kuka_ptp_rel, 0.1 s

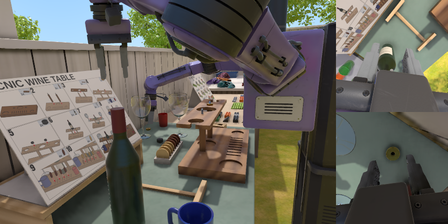R joints 91 39 68 59 -52 -77 -2, 647 -322 814, 10 9 -99, 64 -77 -1, 48. L joints 138 72 71 111 -20 -122 23, 430 297 1126, 11 -18 -98, -87 -50 0, 42. Torso joints 707. Base. Camera 113 773 1153, 35 -91 -24, -94 -34 -5

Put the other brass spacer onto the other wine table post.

R: PTP_REL {A1 -0.89, A2 -0.76, A3 -0.20, A4 -1.29, A5 0.11, A6 0.87, A7 -0.90}
L: PTP_REL {A1 0.07, A2 0.02, A3 0.02, A4 0.11, A5 0.05, A6 -0.03, A7 0.11}
